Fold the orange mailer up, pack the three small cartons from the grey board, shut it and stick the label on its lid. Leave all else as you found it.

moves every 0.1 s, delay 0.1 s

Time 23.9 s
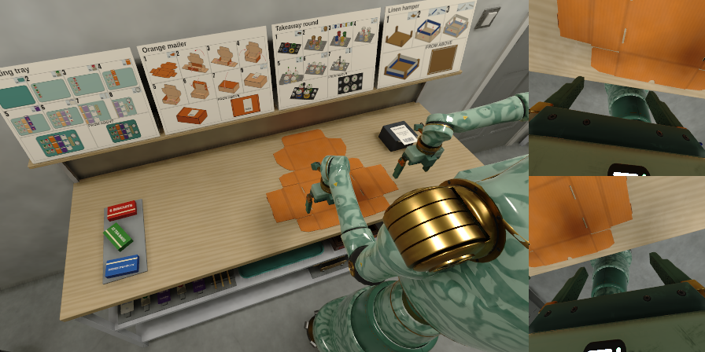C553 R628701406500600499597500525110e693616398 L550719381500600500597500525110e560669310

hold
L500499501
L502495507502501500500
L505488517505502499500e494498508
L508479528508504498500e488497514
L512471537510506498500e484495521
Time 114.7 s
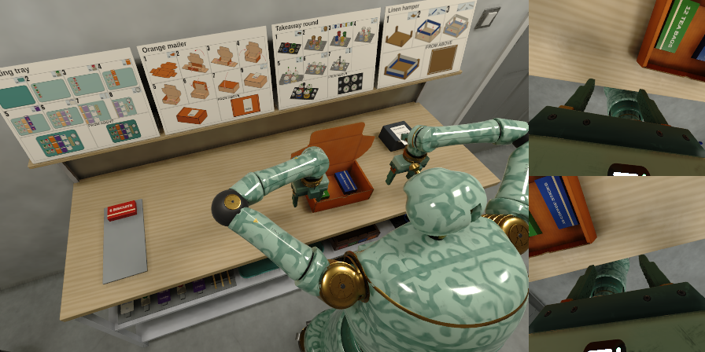C553 R621712406499600500596501527075e691647397 L534713383501600499596500526075e475651340

B503525499
B504535499
B504544498
B505552498
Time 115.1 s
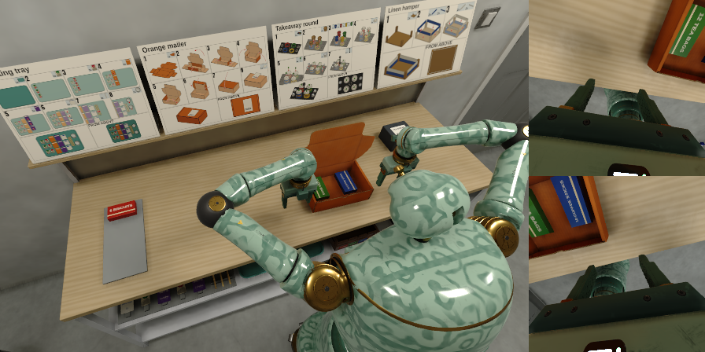C553 R608713404499600500596501526075e678647395 L520713381501600499597500526075e462651338

B506559498
B506564498
B506567498
B507569498
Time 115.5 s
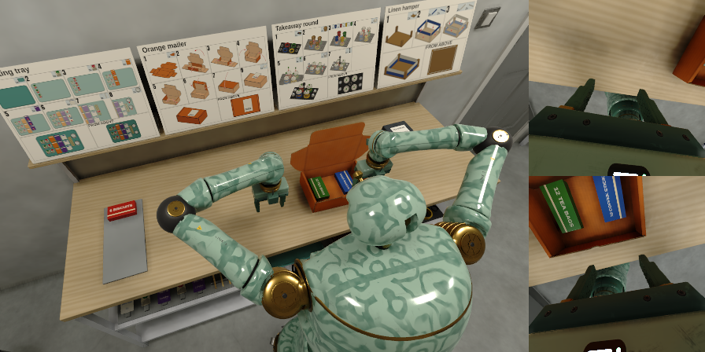C553 R582712399499600500597501526075e653647390 L495713377501600499597499526075e436651334

L500499499 B507569498
B507567498
B506563498
B506558498
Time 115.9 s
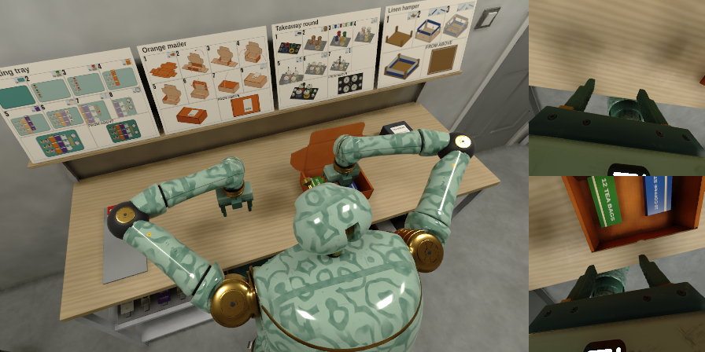C553 R555712395499600500597501525075e626647385 L467713373501600499597499525075e409651331

B505551499
B504544499
B503534499
B502524499
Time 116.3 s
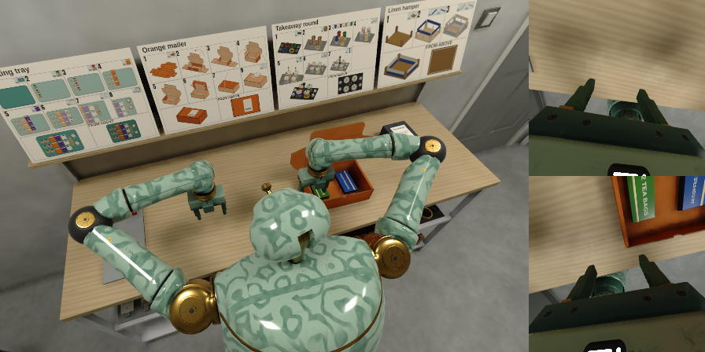C553 R537712392499600500597501525075e608647382 L449713370501600499597499525075e390651328

B501513500
hold
hold
hold
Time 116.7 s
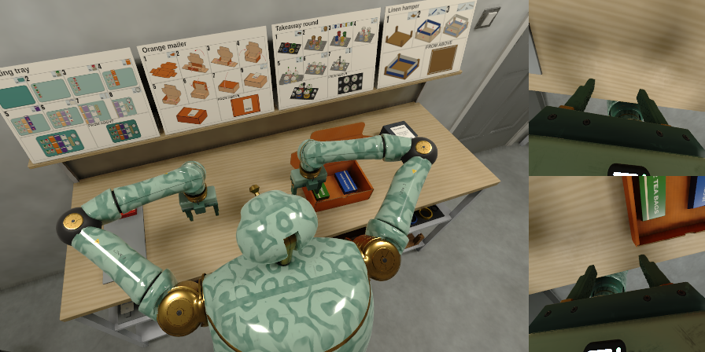C553 R534712391499600500597501525075e604647381 L446713370501600499597499525075e387651328

hold
hold
hold
hold
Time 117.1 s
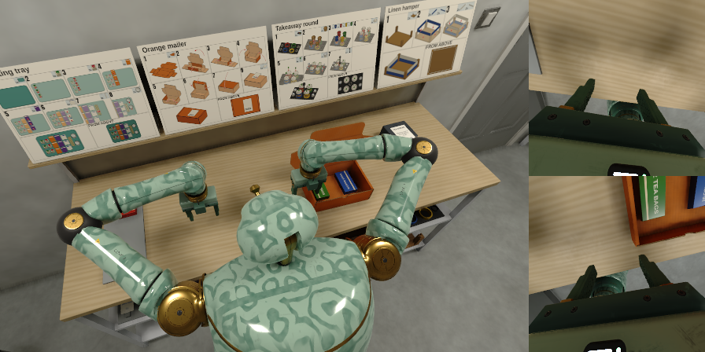C553 R534712391499600500597501525075e605647381 L446713370501600499597499525075e387651328

L478503508500487500505
L455507517500474500500
L443510521500468500500
L444510521500468500500
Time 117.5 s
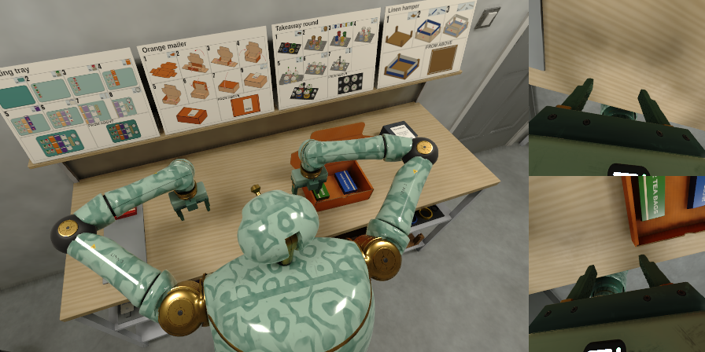C553 R534712391499600500597501525075e605647381 L431715375501600499586499552080e383654321

L445510521500467501500
L444509522500467501500
L444509522500468501500
L444509522500468501500
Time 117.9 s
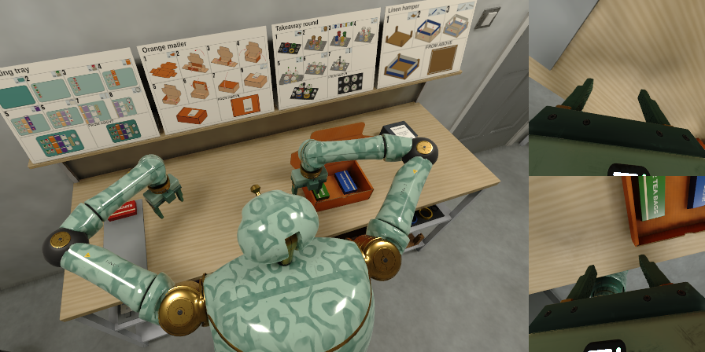C553 R534712391499600500597501525075e605647381 L408720383502600499553500585080e380658317

L444510521500467501500
L444510521501467501500
L444509522501468501500
L444509522500468501500
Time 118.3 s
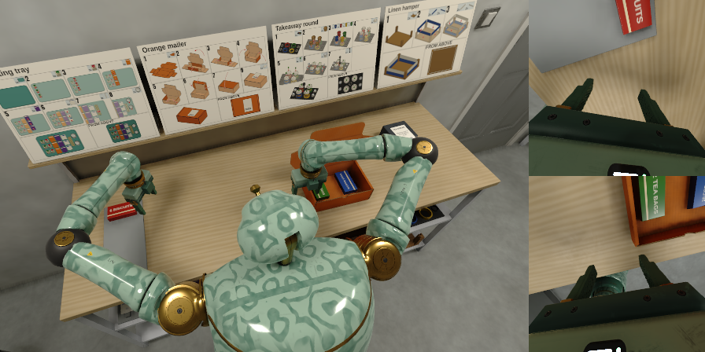C553 R534712391499600500597501525075e605647381 L384724391502600499509501600080e380661320

L445509522500468501500
L449509521501470502500
L467506513501481502500
L487501505501492501500
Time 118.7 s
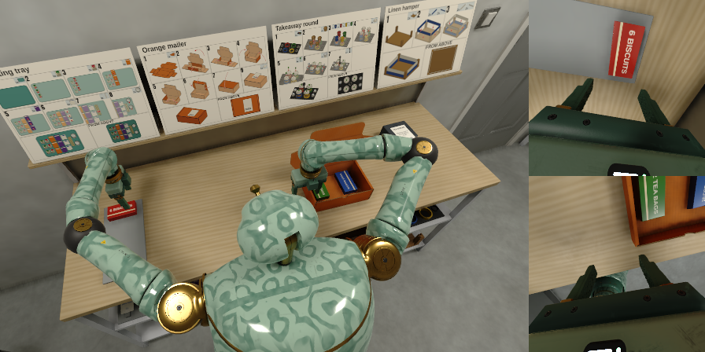C553 R534712391499600500597501525075e605647381 L364728398501600499470502595080e385665330

hold
hold
L499517500
L497533499
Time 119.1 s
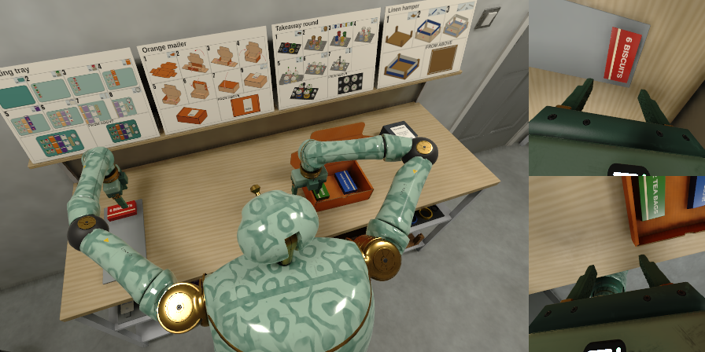C553 R534712391499600500597501525075e605647381 L363730398501600499469501595080e385666330

L497537499
L498530499
L500526499
L500523500500500501468e503509504
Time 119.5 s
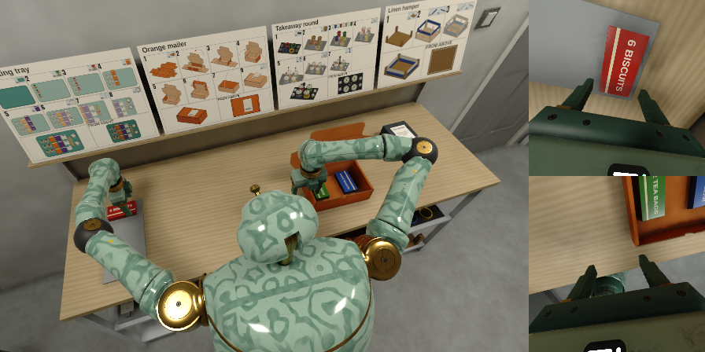C553 R534712391499600500597501525075e605647381 L362744398501600499469501595080e385673331

L500514500e502504503
L500504500501500500500e500500501
hold
hold
